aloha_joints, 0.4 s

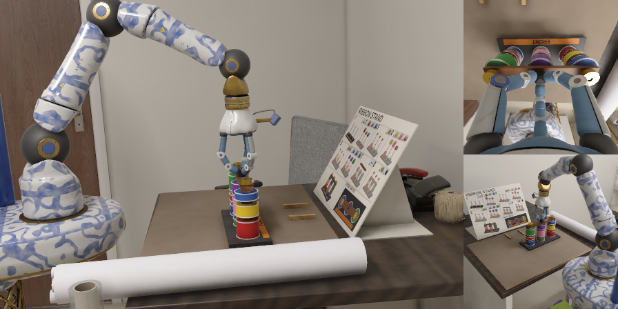R joints -6 25 -31 98 16 60 106, 502 -138 165, 2 1 -100, -72 -69 -2, 14, tips 0 -16 144, 12 7 144, -13 7 144. Torso joints 528. Base. Camera 68 -1286 449, 33 92 -20, 94 -35 -5
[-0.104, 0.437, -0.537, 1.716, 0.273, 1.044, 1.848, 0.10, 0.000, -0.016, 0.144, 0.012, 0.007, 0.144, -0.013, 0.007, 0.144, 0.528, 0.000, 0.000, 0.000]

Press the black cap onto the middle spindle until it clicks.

[-0.104, 0.436, -0.537, 1.715, 0.273, 1.045, 1.849, 0.13, 0.000, -0.019, 0.144, 0.014, 0.009, 0.144, -0.016, 0.008, 0.143, 0.528, 0.000, 0.000, 0.000]
